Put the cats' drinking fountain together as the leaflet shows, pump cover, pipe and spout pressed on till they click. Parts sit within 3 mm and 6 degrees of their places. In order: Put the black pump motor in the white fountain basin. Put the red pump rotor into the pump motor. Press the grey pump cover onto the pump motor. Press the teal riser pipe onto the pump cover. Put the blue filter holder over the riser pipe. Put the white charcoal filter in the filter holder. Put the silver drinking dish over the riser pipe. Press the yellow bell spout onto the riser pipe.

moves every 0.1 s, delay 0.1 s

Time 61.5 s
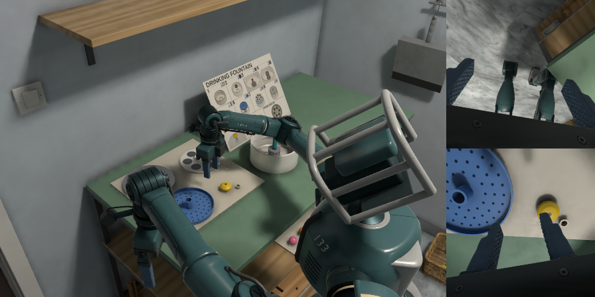C536 R485718508501600500541500591047e552687536 L465678391500600500516500599110e509635330

R462510465500489501500e465486482
R467513470500491501500e470494482
R477520479500493501500e479503486
R487520488499496500500e489506492
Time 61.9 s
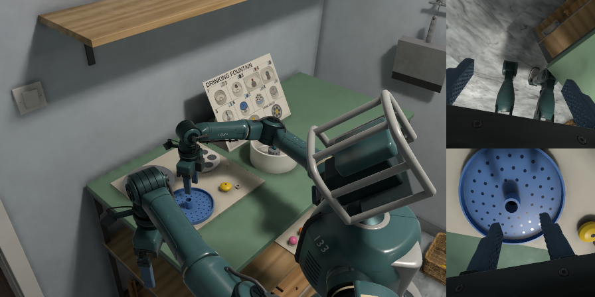C536 R473725497500600500529500596047e539685529 L465678391500600500516500599110e509635330

R494510495
hold
hold
hold
hold
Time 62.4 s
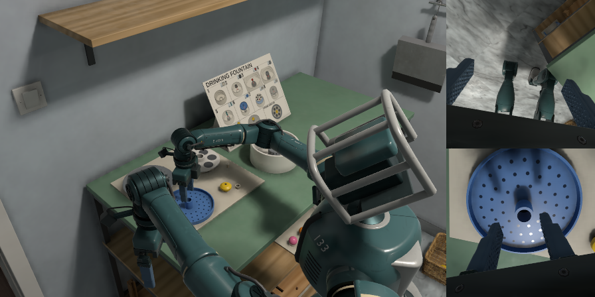C536 R472726496500600499529501596047e538685528 L465678391500600500516500599110e509634330

R501509503501499501500
R501518504501499501494
R501522503
R501521502500500500490
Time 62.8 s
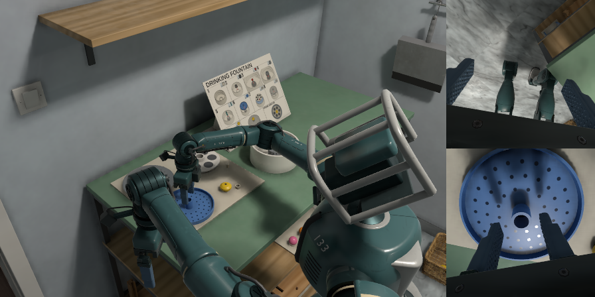C536 R472732497499600500528500596041e539688529 L465678391500600500516500599110e509634330

R501517501
R500513500
R500507500
hold
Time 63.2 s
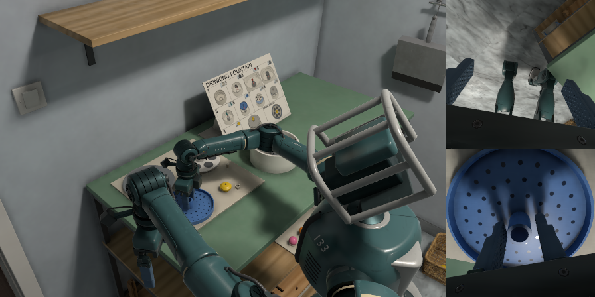C536 R472738498500600500528500596036e540690529 L465678391500600500516500599110e509634330

R500500500
R500500500500500500482
hold
hold
hold
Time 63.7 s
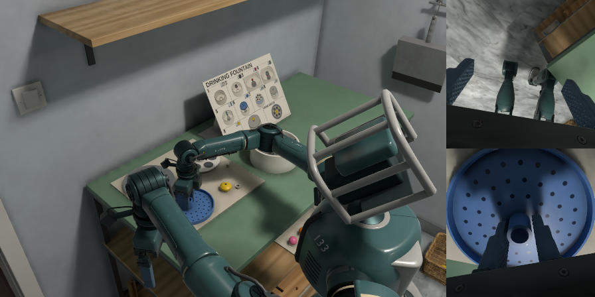C536 R472738498500600500528500596026e540690529 L465678391500600500516500599110e509634330

hold
hold
R500500499500500500490
hold
R500500500
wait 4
R503489503500501500500
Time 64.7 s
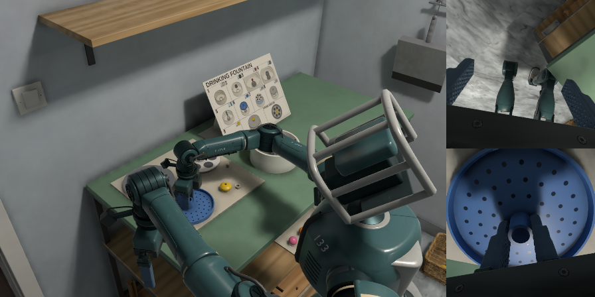C536 R472738498500600500528500596026e540690529 L465678391500600500516500599110e509634330

R508478507500503500500
R519471517500506500500
R529471526500509500500
R535472532500511500500
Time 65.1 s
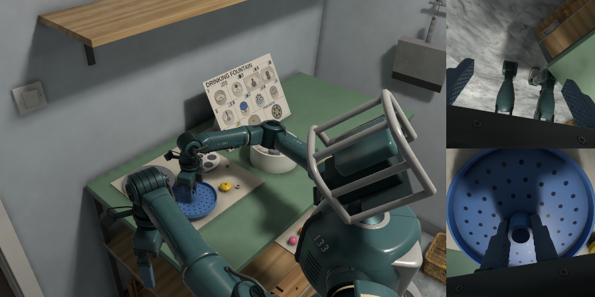C536 R478729503499600501534500594026e548686534 L465678391500600501516500599110e509634330

R538475534500512499500
R539477534499513499500
R539478535499515499500
R539479535500516499500
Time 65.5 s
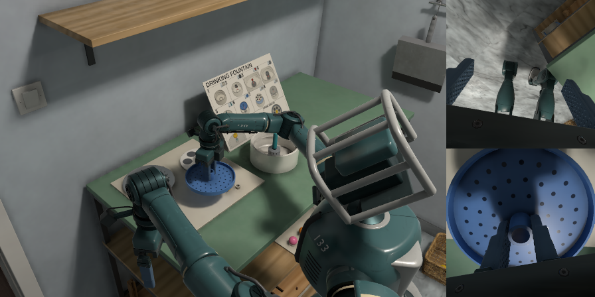C536 R495718517499600500551500586026e566683541 L465678391500600501516499599110e509634330

R539480535500516499500
R540481536500516500500
R538482534500516500500
R528486525500512499500
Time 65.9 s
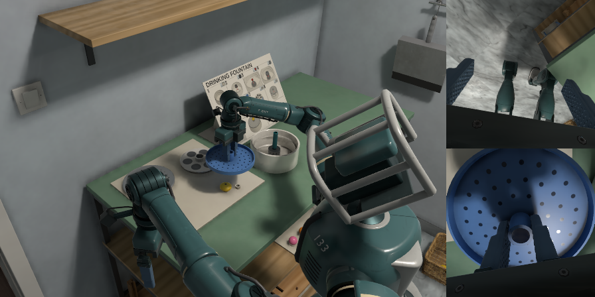C536 R512709532499600500571500571026e583681543 L465678391500600501516499599110e509634330

R517491515500507499500
R512494511500505500500
R512494511500505500500
R512494511500505500500
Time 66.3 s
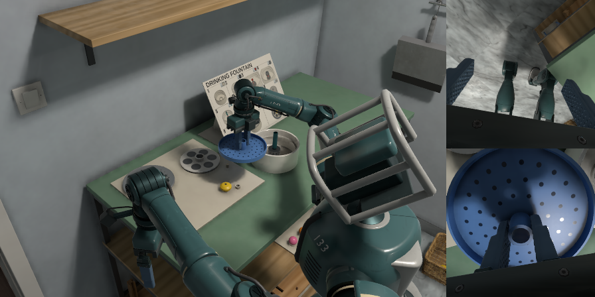C536 R521705540500600500579500561026e589680543 L465678391500600500516500599110e509634330

R511495511500505500500
R513494512500506500500
R514493513500506499500e510499498
R515492513500506500500e514492498 Le501499500
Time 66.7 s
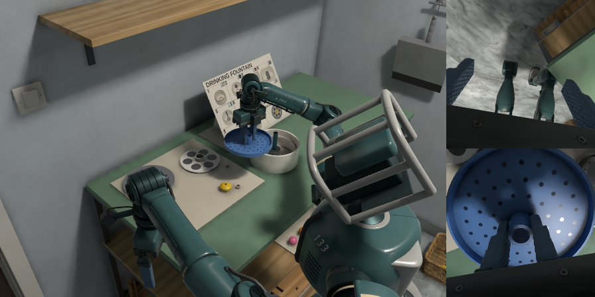C536 R526703544500600500583500555026e594680543 L465678391500600500516500599110e509634330

R515493513500505500500e517490496
R517492515501506500500
R522489520500508500500
R531489528500510500500e531477490
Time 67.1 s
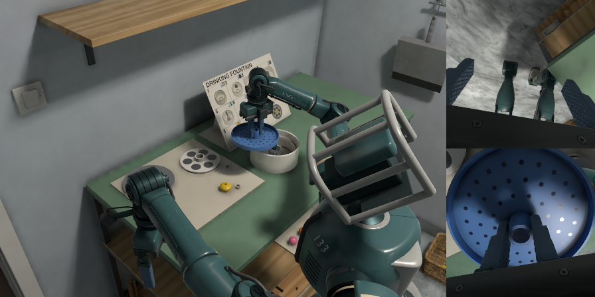C536 R532699550500600500588500548026e601676541 L465678391500600500516500599110e510634330

R538493534500511500500e538466484
R540499535500511500500e536462480
R532509530500509500500e526471482
R519519518501506500500e516486489
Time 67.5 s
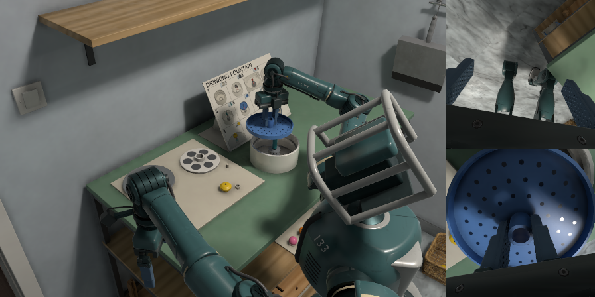C536 R549698564500600499594500533026e615662533 L465678391500600500516500599110e509634330

R507520507501503500500
R502511502
hold
hold
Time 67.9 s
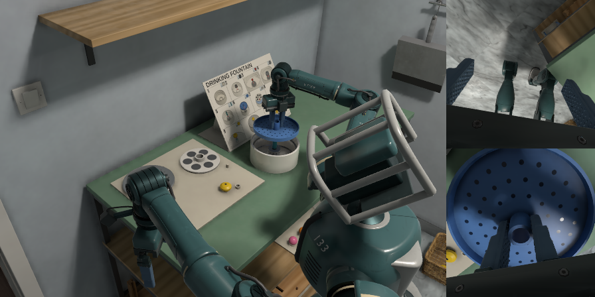C536 R552704568500600500596500529026e617661532 L465678391500600500516500599110e509634330

R500505499
R500510498500500499500
R500511499
R500511500
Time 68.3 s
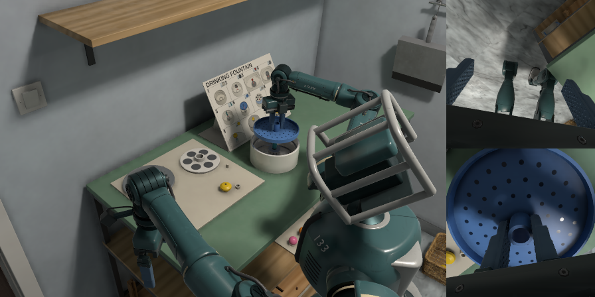C536 R552707567501600500596499529026e618661532 L465678391500600500516500599110e509634330

R500509500
R500507500
R500504500
hold
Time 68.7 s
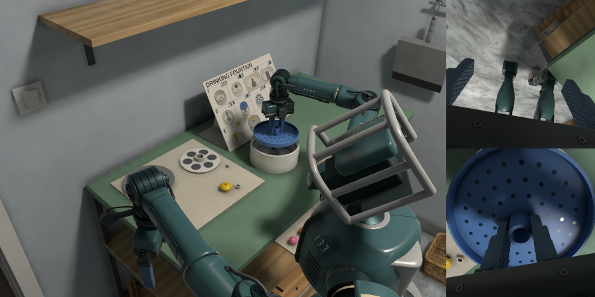C536 R552711567501600500596499529026e618661532 L465678391500600500516500599110e509634330

hold
hold
R500509500
R500518500
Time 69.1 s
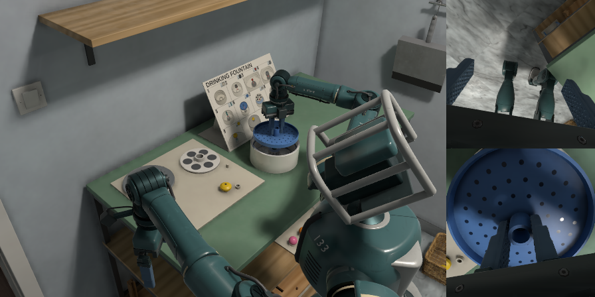C536 R552712567501600500596499529026e618662532 L465678391500600500516500599110e509634330

R500519500
R500514500
R500514500501500500500
R500516500
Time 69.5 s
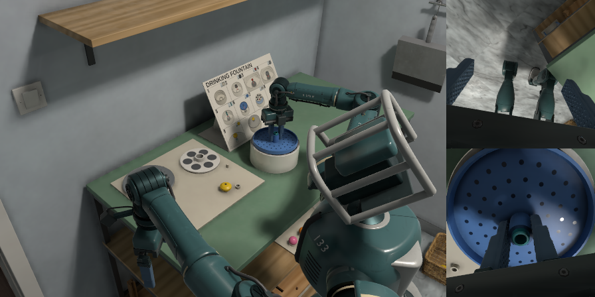C536 R552721567501600501596499529026e618662532 L465678391500600500516500599110e509634330

R500515500
R500511500
R500506500
hold
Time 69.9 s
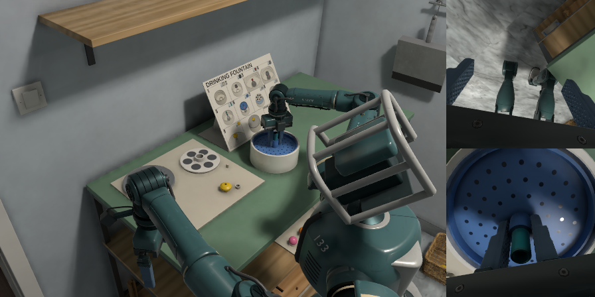C536 R552725567501600501596499529026e618662532 L465678391500600500516500599110e509634330

R500500500
hold
R500500500500500500515
hold
hold
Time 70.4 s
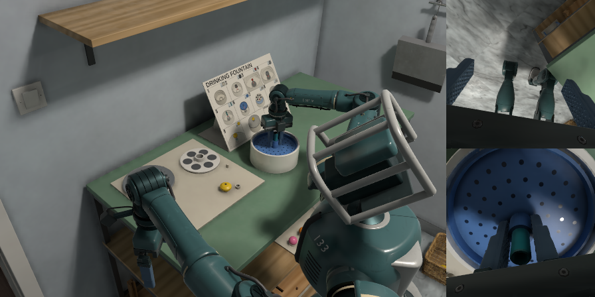C536 R552725567501600501596499529036e618662532 L465678391500600500516500599110e509634330

hold
hold
hold
R500488500
R499474500
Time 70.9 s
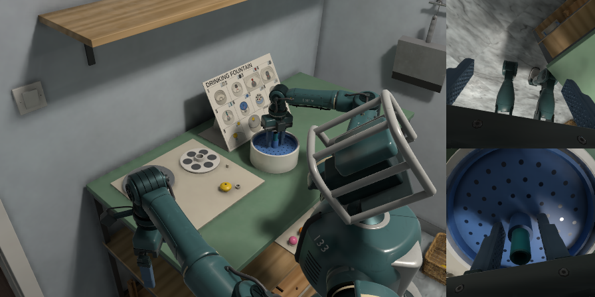C536 R552723567501600501596499529041e618662532 L465678391500600500516500599110e509634330

R496462500500499500500
R489460499500498500516
R473474497499496500500
R457493496499493500500
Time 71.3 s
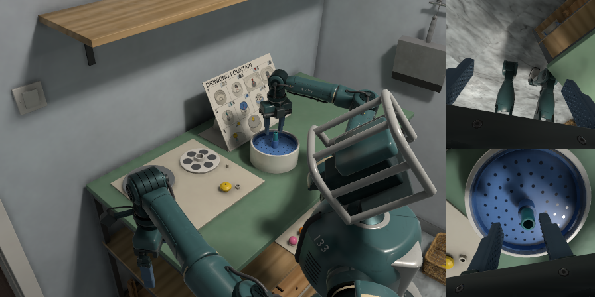C536 R546708567500600501595500532054e613663535 L465678391500600500516500599110e509634330

R449506496500491500500e454534522
R448510496500490500500
R450512496500489500500
R451515496500488500500
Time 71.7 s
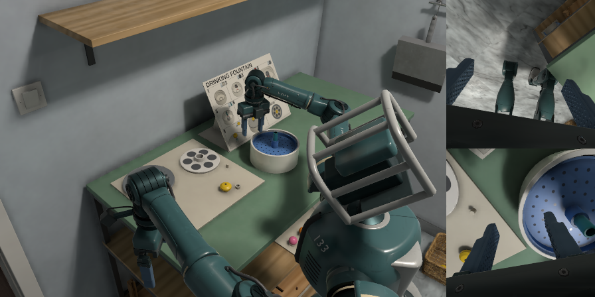C536 R524711565500600500589500546057e591681543 L465678391500600500516500599110e510634330

R450516496500488500500e441537498
R449515495500488500500e447520493
R449514495501488501500e452506492
R450515495501489501500e457499490
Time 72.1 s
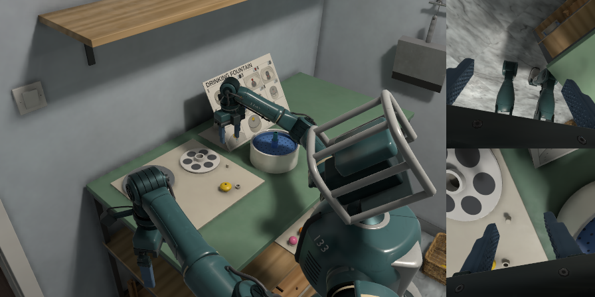C536 R502718564500600499579500561057e567692541 L465678391500600500516500599110e510634330

R451517496501490501500e459492489
R453519496500490501500
R461520498500493501500
R471520499501495500500
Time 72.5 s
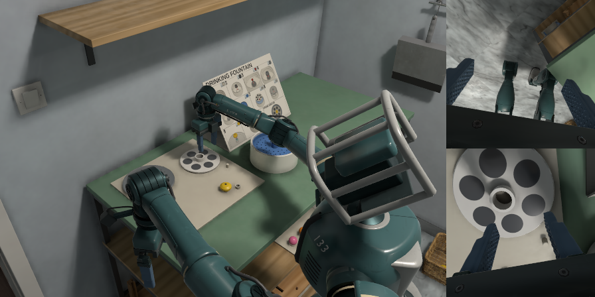C536 R483726562501600499570501572057e549690535 L465678391500600500516500599110e510634330

R484513500
R494505500501499501500
R500500501
hold
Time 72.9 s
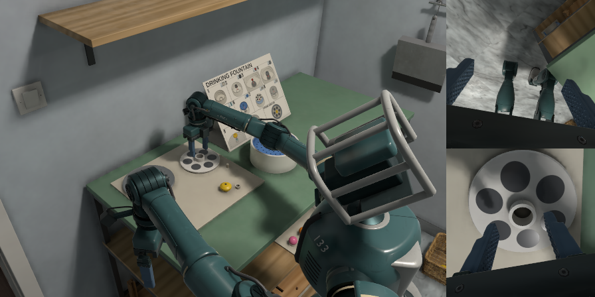C536 R479729562500600500568500573057e545691533 L465678391500600500516500599110e510634330

hold
hold
R500510501
R501519502500500500489
R501520502
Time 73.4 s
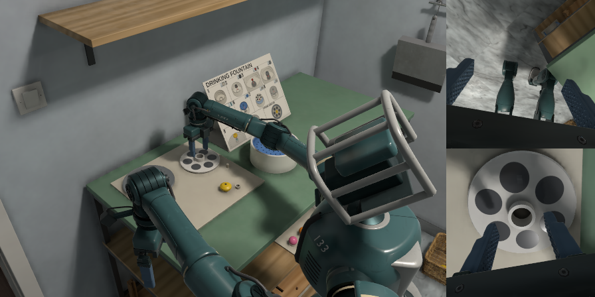C536 R479733562500600500568500573054e546692533 L465678391500600500516500599110e510634330

R500515501
R500508500
hold
hold
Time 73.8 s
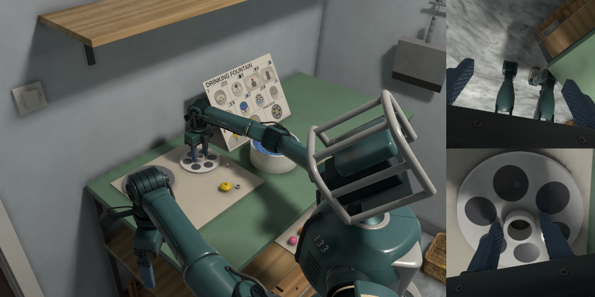C536 R479737562500600500568500573046e547694533 L465678391500600500516500599110e510634330

R500500500500500500482
hold
hold
hold
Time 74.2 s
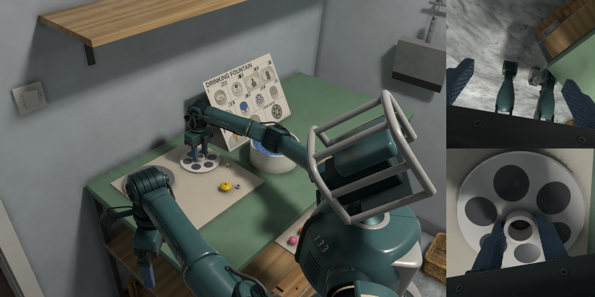C536 R479737562500600500568500573037e547694533 L465678391500600500516500599110e510634330

hold
hold
R502490499500501500500
R505479499500502500500
R516471496500503501500
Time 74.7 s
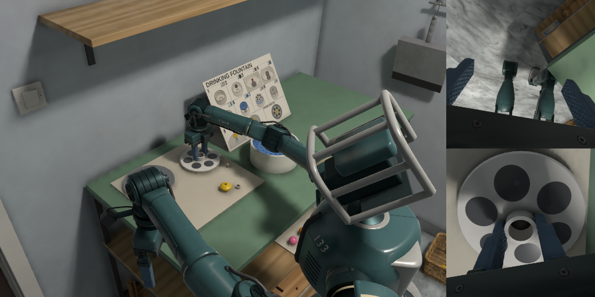C536 R480732562500600500569500572036e547692533 L465678391500600500516500599110e510634330

R529468493500505500500
R538469492500507500500
R542473490499508500500e544490516
R545475489499508499500e545486514
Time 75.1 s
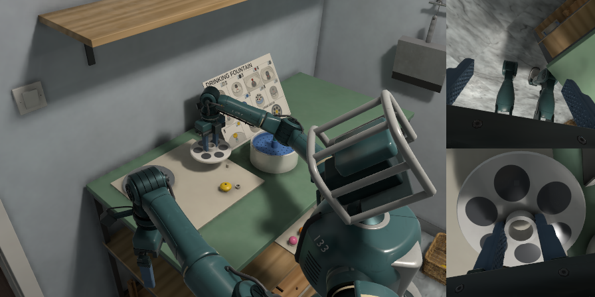C536 R494720558499600501576500565036e564689540 L465678391500600500516500599110e509634330

R546477490499509499500e543489509
R545477494499510499500e541489507
R545476497499510499500
R546476502499510500500
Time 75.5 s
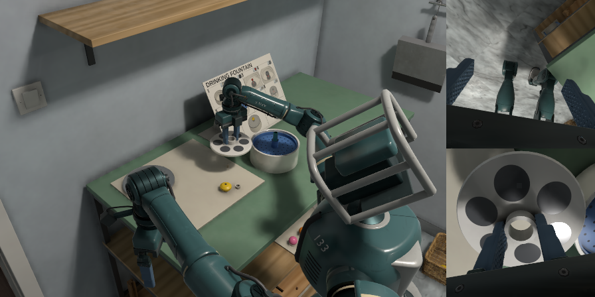C536 R516709555500600500585500553036e582684543 L465678391500600500516500599110e509634330

R545476506499510500500
R542479510499509500500
R538480513499508499500e531485495 Le500500500
R538481515500508499500e531479493
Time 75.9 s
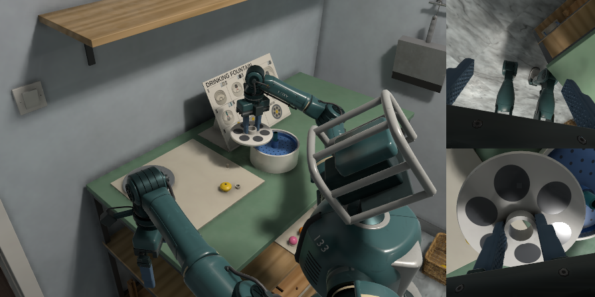C536 R534699560500600499591500541036e598678542 L465678391500600500516500599110e509634330

R541481517500508500500e537471488
R541490517500508500500e541464482
R537506516500507500500e538463478
R526518512500505500500e527474482
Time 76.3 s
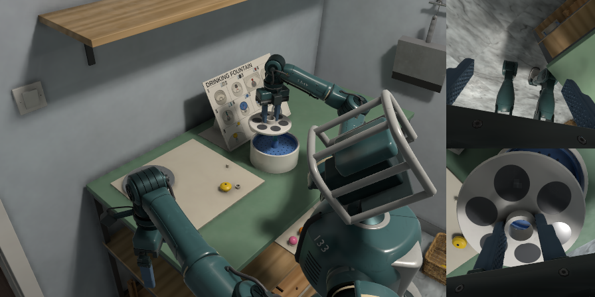C536 R549697566500600500595500532036e614663535 L465678391500600501516500599110e510635330

R513522506
R503517501500501500500
R500508500
hold
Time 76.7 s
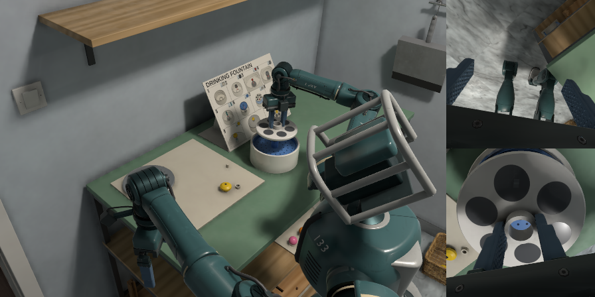C536 R552704567500600499596500529036e618661532 L465678391500600500516500599110e509634330

hold
R499505501
R498511501
R499516500
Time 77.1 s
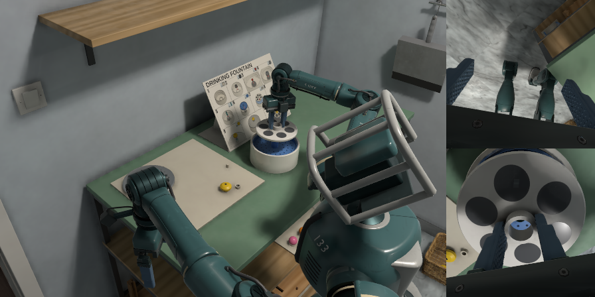C536 R552706568500600500596500529036e618661532 L465678391500600500516500599110e509634330

R500519500
R500519500
R500517500
R500513500
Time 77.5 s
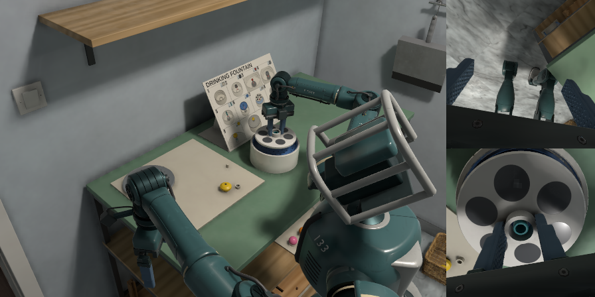C536 R552715568500600499596500529036e618662532 L465678391500600500516500599110e509634330

R500510500
R500509500
R500508500
hold
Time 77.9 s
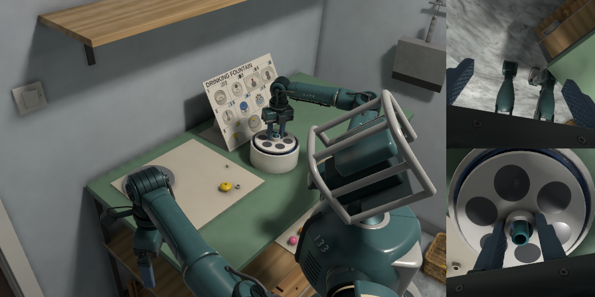C536 R552718568500600499596500529036e618662532 L465678391500600500516500599110e509634330

R500501500
hold
hold
R500506500
R500512500
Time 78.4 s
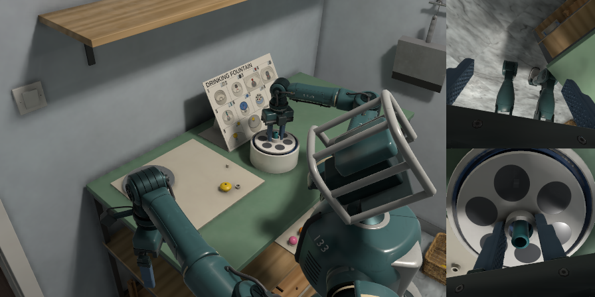C536 R552720568500600500596501529036e618662532 L465678391500600500516500599110e509634330

R500512500
R500508500
R500504500
hold
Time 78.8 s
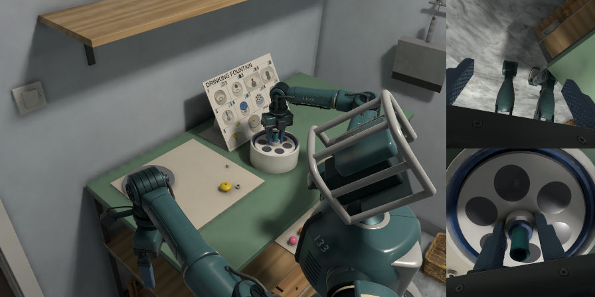C536 R552723568500600500596500529036e618663532 L465678391500600500516500599110e509634330

hold
R500501500500500500515
hold
hold
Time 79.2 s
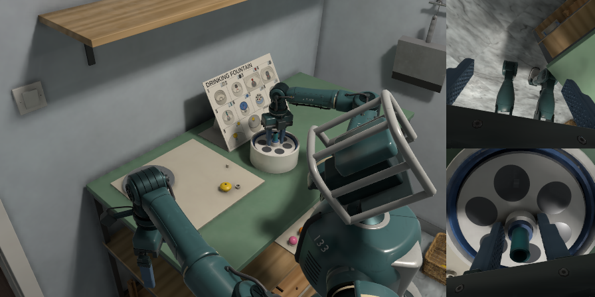C536 R552724568500600500596500529051e618663532 L465678391500600500516500599110e509634330

hold
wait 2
R500485500
R498470500
R491462497501499500500
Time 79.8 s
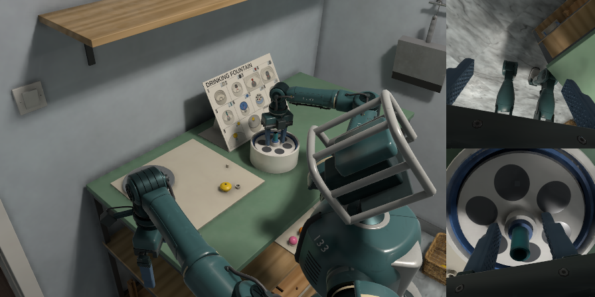C536 R552719568500600500596500529051e618662532 L465678391500600500516500599110e509634330

R481464493501497500500
R466476488502494501500
R453491484503492501500e466520518
R447501482503491501500e457531520
